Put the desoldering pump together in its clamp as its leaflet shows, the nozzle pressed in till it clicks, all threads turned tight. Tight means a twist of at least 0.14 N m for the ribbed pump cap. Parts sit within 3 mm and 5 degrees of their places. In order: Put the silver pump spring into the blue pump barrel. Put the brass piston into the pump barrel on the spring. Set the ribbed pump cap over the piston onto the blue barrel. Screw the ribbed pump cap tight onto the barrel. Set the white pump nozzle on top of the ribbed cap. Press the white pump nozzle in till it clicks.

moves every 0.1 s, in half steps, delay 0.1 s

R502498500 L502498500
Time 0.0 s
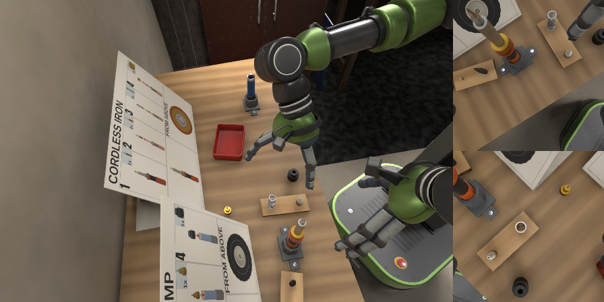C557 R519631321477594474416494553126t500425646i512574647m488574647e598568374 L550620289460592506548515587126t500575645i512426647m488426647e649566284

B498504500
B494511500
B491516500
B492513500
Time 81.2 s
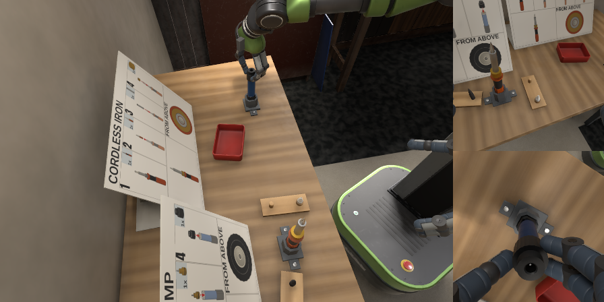C557 R508636408501600499561499421021t500480645i512519647m488519647e603563383 L570600294421557522527500596126t500575645i512426647m488426647e692566288

R502498502502652502500t500515494i500487495m500488496
R502498502504654499500
R504498501502654498500
R504498499502652498500
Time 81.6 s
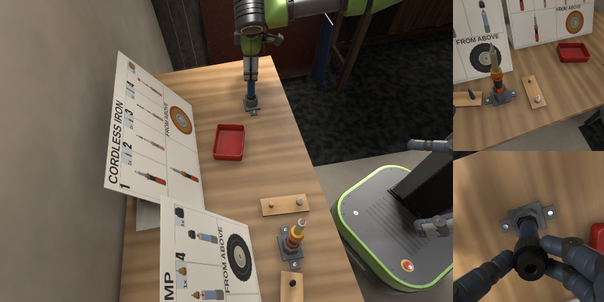C557 R507636408499600499483499401021t500481645i512519647m488518646e590558383 L570600294421557522527500596126t500575645i512426647m488426647e692566288

R504498499502652498500
R506498499500652498500
R506498499500652498500
R506498497497652496500
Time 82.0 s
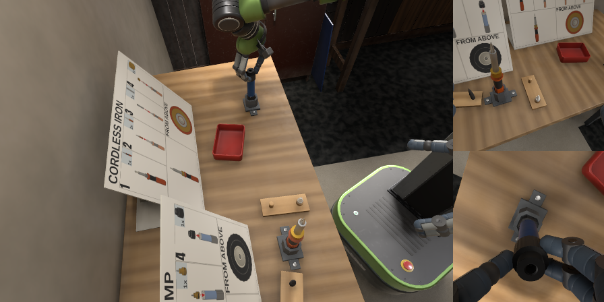C557 R507636408498600501416499446021t500481645i512519646m488518646e575550386 L570600294421557522527500596126t500575645i512426647m488426647e692566288

R506498497497654496500
R506498497498654498500
R506498497498654498500
R504498497498654500500
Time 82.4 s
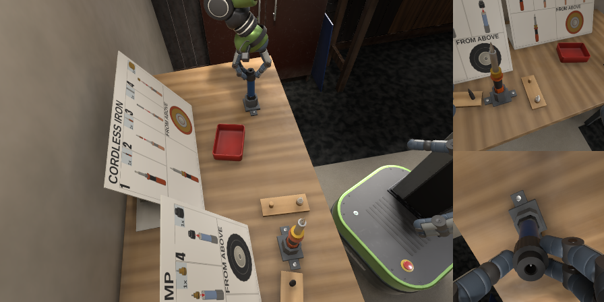C557 R508636408499600501403499526021t500481645i512519646m488518646e567543393 L569600294421557522527500596126t500575645i512426647m488426647e692566288

R504498497498654500500
R502498498496652501500
R502498498496652501500
R502498498496654503500
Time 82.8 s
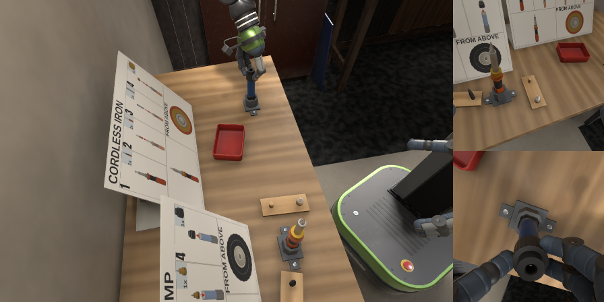C557 R508636408501600502454499589021t500481645i512519646m488518646e574548397 L570600294421557522527500596126t500575645i512426647m488426647e692566288

R502498498498654502500
R501498496498654502500
R500498498499654504500
R500498498499654504500
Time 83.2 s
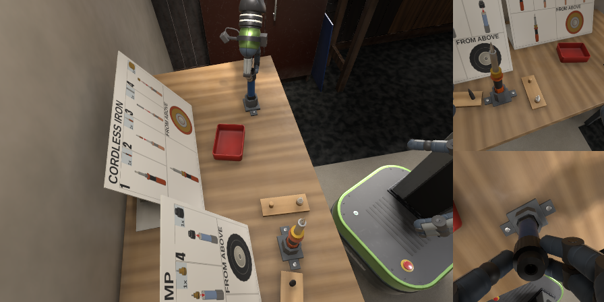C557 R507636407502600501535498594021t500481645i512519646m488518646e589556394 L569600294421557522527500596126t500575645i512426647m488426647e692566288

R500498500499652504500
R502498500501648504500
R500498500501640506500
R500498500501628506500
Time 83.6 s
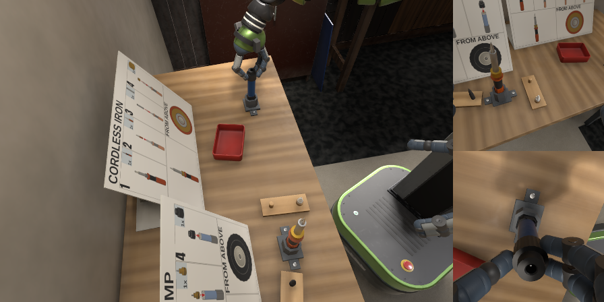C557 R508636408503600500592497538021t500480645i512519646m488518646e601562388 L569600294421557522527500596126t500575645i512426647m488426647e692566288

R498498500501592508500
R498498500501554506500
hold
hold
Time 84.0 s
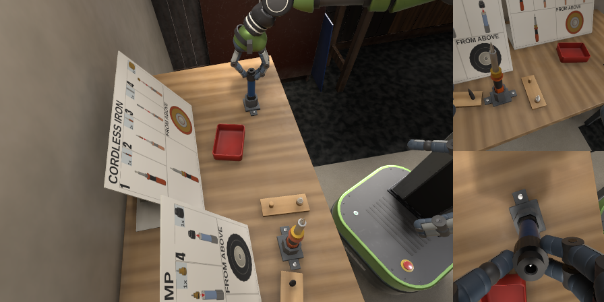C557 R507636408500600499599500490021t500480645i512519646m488518646e607564385 L570600294421557522527500596126t500575645i512426647m488426647e692566288

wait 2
Rt500512496i500489496m500489496
Rt500505499i500495499m500495499
Rt500499500i500501500m500501500
Rt500498500i500502500m500502500
Rt500497500i500503500m500503500
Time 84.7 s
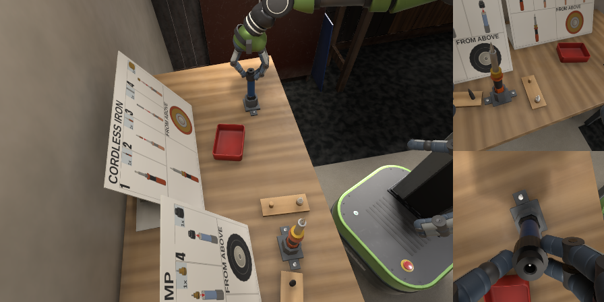C557 R507636408500600499599500489025t500478645i512521647m488520647e607564385 L570600294421557522527500596126t500575645i512426647m488426647e692566288

Rt500497500i500504500m500504500
Rm500503500
Ri500503500m500503500
R502498500502498500500t500499500
R504498499502472500500t500499500
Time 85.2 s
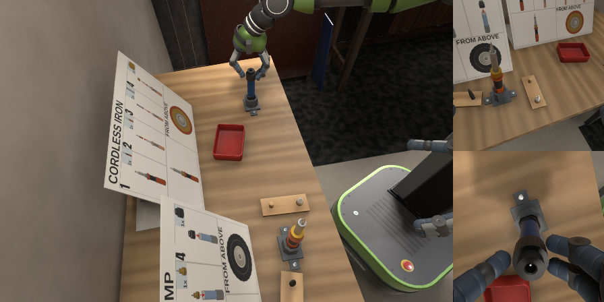C557 R507636408500600499599500489031t500475645i512524647m488524647e607564385 L569600294421557522527500596126t500575645i512426647m488426647e692566288

R504498497500438500500t500499500
R504498497500402500500
R502496498498378500500
R500496498498362502500t500499500
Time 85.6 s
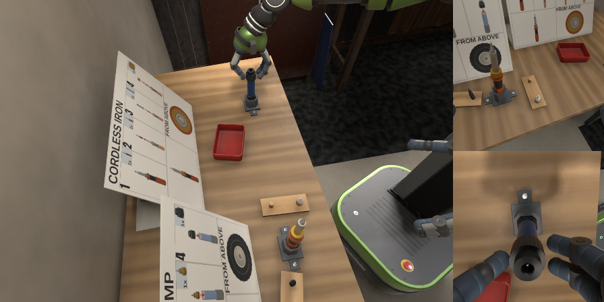C557 R508637407502600500597498523033t500475645i512525647m488525647e606563386 L570600294421557522527500596126t500575645i512426647m488426647e692566288

R500496500498354502500
R500496500497350505500
R500496498496348503500
R502494498496348501500
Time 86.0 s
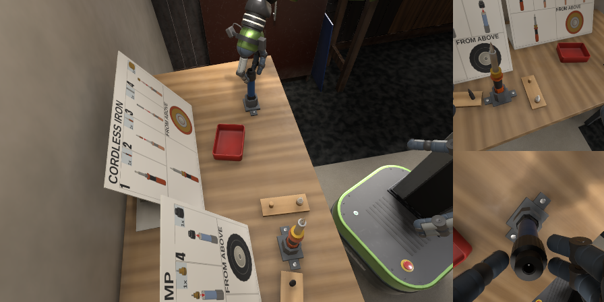C557 R508637407501600501552499585034t500474645i512525647m488525647e596560391 L569600294421557522527500596126t500575645i512426647m488426647e692566288

R502494498498348500500
R504494497498348500500
R504496497498348498500
R506494497498348498500
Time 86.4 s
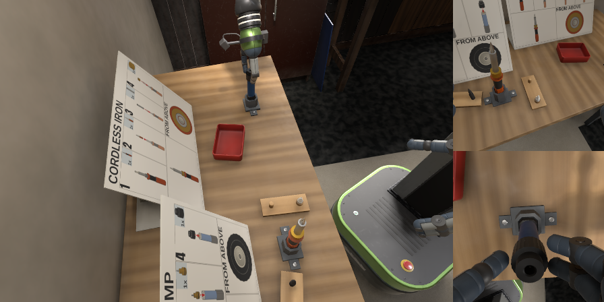C557 R507637408499600501472499596034t500474645i512525647m488525647e582552396 L569600294421557522527500596126t500575645i512426647m488426647e692566288

R506494499500348498500
R506494499500348498500
R506496499500348498500
R504496499500348498500
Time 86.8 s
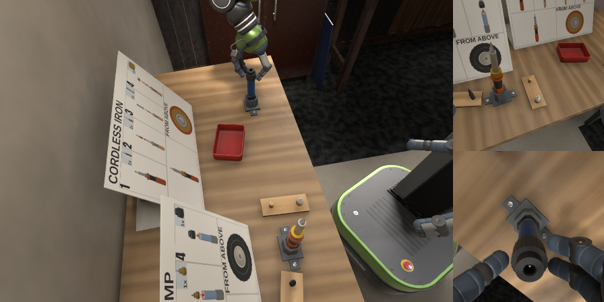C557 R508637408499600501410499544034t500474645i512525647m488525647e569544396 L569600294421557522527500596126t500575645i512426647m488426647e692566288

R504496499500348498500
R504496499502348498500
R504496499502348498500
R504496499502348498500
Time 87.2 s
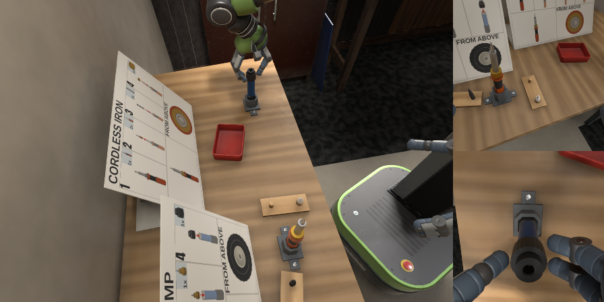C557 R507637408499600499407499463034t500474645i512525647m488525647e569545390 L569600294421557522527500596126t500575645i512426647m488426647e692566288

R504496501502348500500
R504496501504348499500
R504496501504348499500
R504496501502348500500
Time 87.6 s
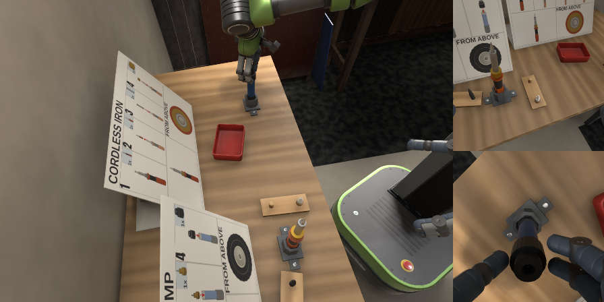C557 R507637408500600499464499407034t500474645i512525647m488525647e582554384 L569600294421557522527500596126t500575645i512426647m488426647e692566288

R504496499502348502500
R502496500502348502500
R502498500503352504500
R502496502503360504500
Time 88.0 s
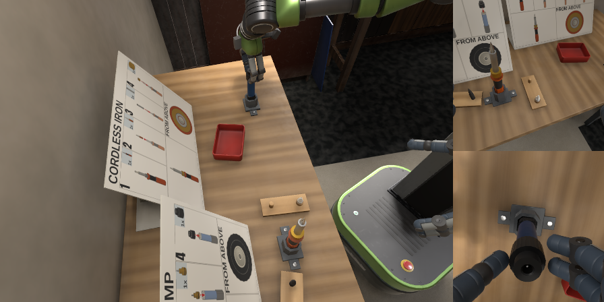C557 R507636407501600499545498411034t500474645i512525647m488525647e597561383 L570600294421557522527500596126t500575645i512426647m488426647e692566288

R500496502501370504500
R498496502501400504500
R498496502501440504500
hold
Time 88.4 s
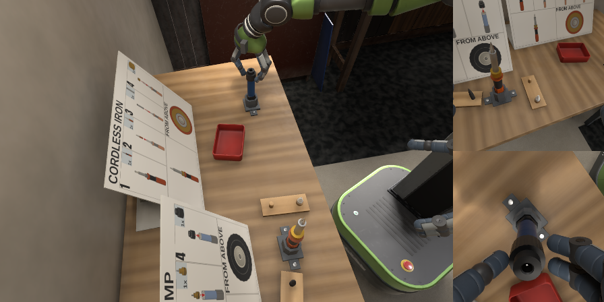C557 R507636407501600499591499458034t500474645i512525647m488525647e606563384 L570600294421557522527500596126t500575645i512426647m488426647e692566288

R502498502500490502500
hold
hold
hold
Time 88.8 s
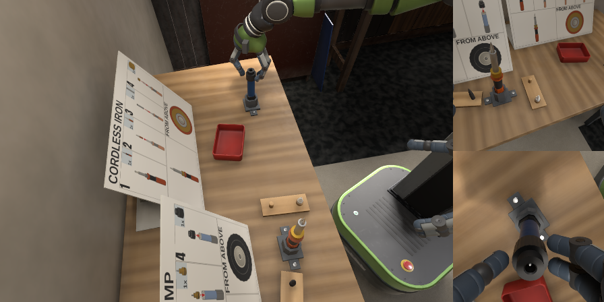C557 R507636408500600500594500465034t500474645i512525647m488525647e607564384 L569600294421557522527500596126t500575645i512426647m488426647e692566288

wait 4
R504500499
hold
hold
hold
Rt500504500i500495500m500495500
hold
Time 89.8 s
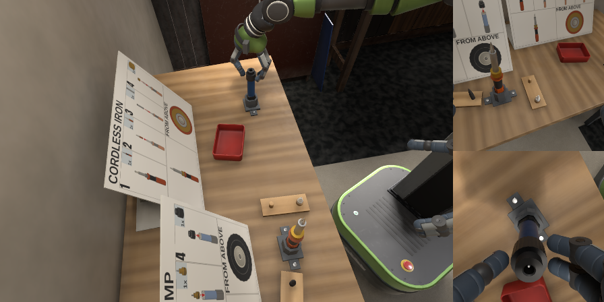C557 R507637408500600500594500465033t500474645i512524647m488524647e607564384 L569600294421557522527500596126t500575645i512426647m488426647e692566288

Rt500504500i500495500m500495500
Rt500504500i500495500m500495500
Rt500499500i500495500m500495500
Rt500501500i500499500m500499500
Rt500510496i500493497m500493497
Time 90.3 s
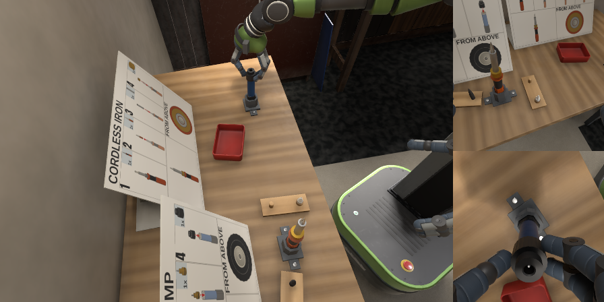C557 R507637408500600500594500465025t500477646i512519647m488519647e607564384 L569600294421557522527500596126t500575645i512426647m488426647e692566288

Rt500520492i500487494m500487494
R502498500500506500500t500524490i500483493m500483493
R502496500500536500500t500522491
R502496500500570500500
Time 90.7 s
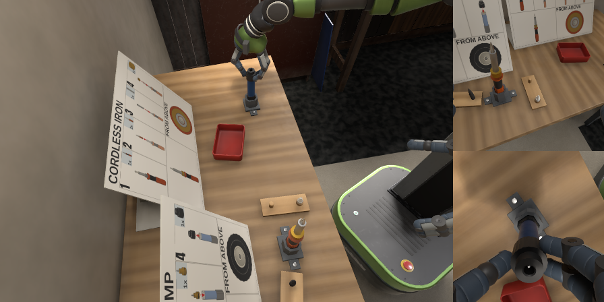C557 R507637408500600499593500463021t500480644i512518646m488518646e606564384 L569600294421557522527500596126t500575645i512426647m488426647e692566288

R504496499500604500500
R502496500502626500500
R502496502502638502500
R500496502504644501500
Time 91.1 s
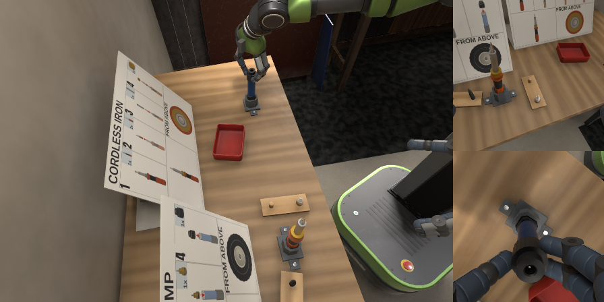C557 R508637408501600498568498426021t500480644i512518646m488518646e603563383 L569600294421557522527500596126t500575645i512426647m488426647e692566288

R500496502504646501500
R500496502504646499500
R502496502502646500500
R504496499502646500500
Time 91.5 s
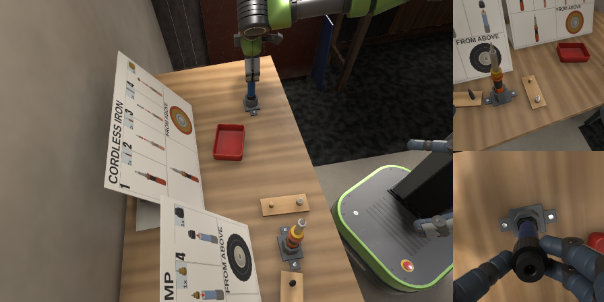C557 R507637408499600499485499401021t500480644i512518646m488518646e586556383 L569600294421557522527500596126t500575645i512426647m488426647e692566288

R504496499502646498500
R504496499502646498500
R504496501500644498500
R506496501500644498500
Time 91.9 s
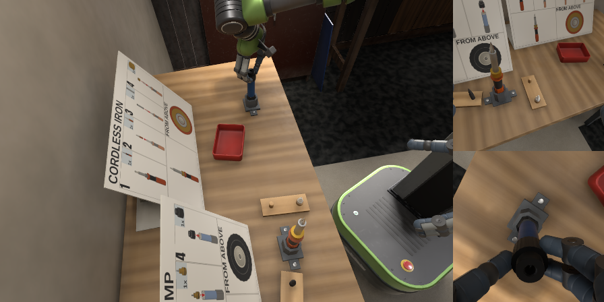C557 R507637408499600500425499434021t500480644i512518646m488518646e575550386 L569600294421557522527500596126t500575645i512426647m488426647e692566288

R506496499500644498500
R506496499500646498500
R504496499500646498500
R504496499500646498500
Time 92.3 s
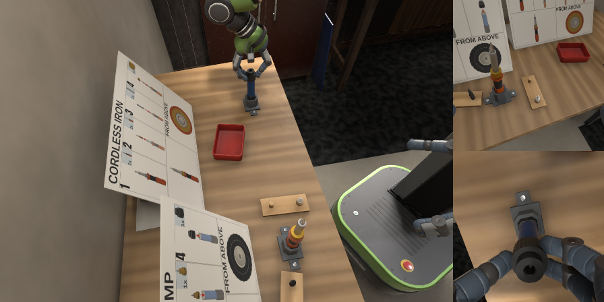C557 R507637408499600500400499507021t500480644i512518646m488518646e567543392 L569600294421557522527500596126t500575645i512426647m488426647e692566288

R504496499498644498500
R504496497498644500500
R504496497498646500500
R504496497498646500500
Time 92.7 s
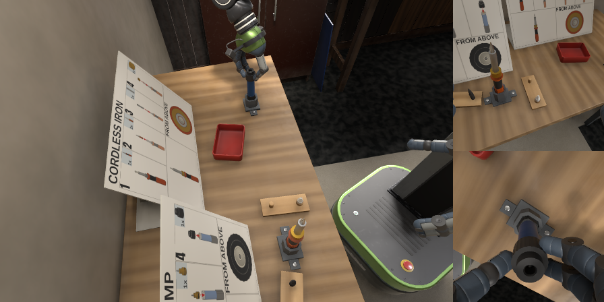C557 R507637408500600501442499582021t500480644i512518646m488518646e575548397 L569600294421557522527500596126t500575645i512426647m488426647e692566288

R504496497498646500500
R504496497498646500500
R504496497498644500500
R504496497498644502500
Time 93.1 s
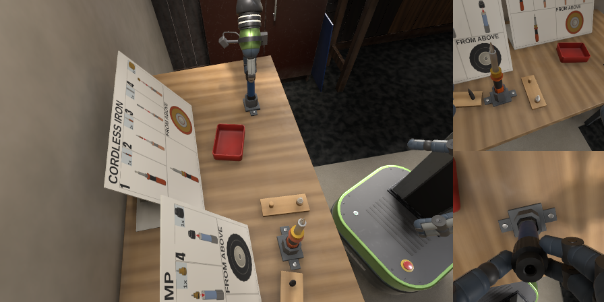C557 R507637408501600501519499598021t500480644i512518646m488518646e589557394 L569600294421557522527500596126t500575645i512426647m488426647e692566288

R504496497498644502500
R504496497498644502500
R502496500498634502500
R502496498501616504500t500520492m500482493
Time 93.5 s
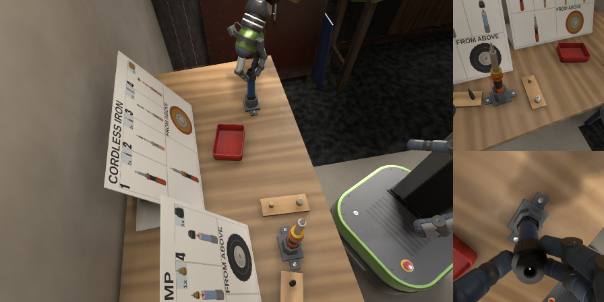C557 R507637408502600500583499556020t500480644i512517646m488518646e602562388 L569600294421557522527500596126t500575645i512426647m488426647e692566288

R502496498501578504500
hold
R503496495500518502500i500490496m500479492
hold
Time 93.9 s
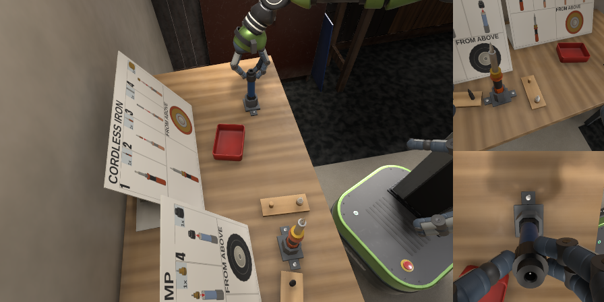C557 R507637408500600499598500518019t500481644i512513645m488520647e605563386 L569600294421557522527500596126t500575645i512426647m488426647e692566288

hold
hold
Rt500514495i500494497m500484494
Rt500504499i500498499m500495499
Rt500499500i500501500m500501500
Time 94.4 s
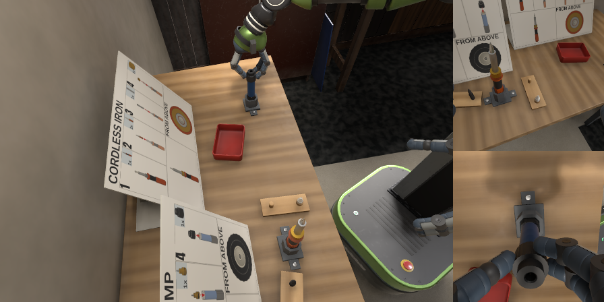C557 R507637408499600499599501517019t500481644i512513645m488521647e606563386 L569600294421557522527500596126t500575645i512426647m488426647e692566288

Rt500498500i500502500m500502500
Rt500497500i500503500m500503500
Rt500496500i500505500m500504500
Rt500492501i500513501m500505500
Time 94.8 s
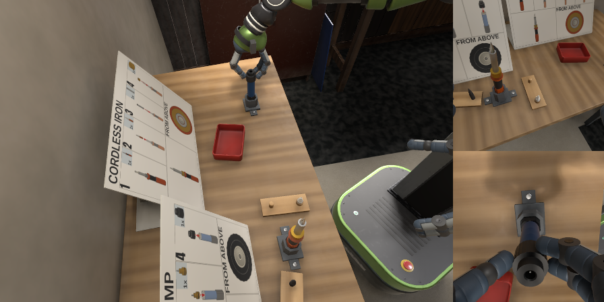C557 R507636408499600499599501516025t500478644i512516645m488524647e606563386 L569600294421557522527500596126t500575645i512426647m488426647e692566288

Rt500495501i500514501
hold
Rt500499500i500503500
R502498500500492500500
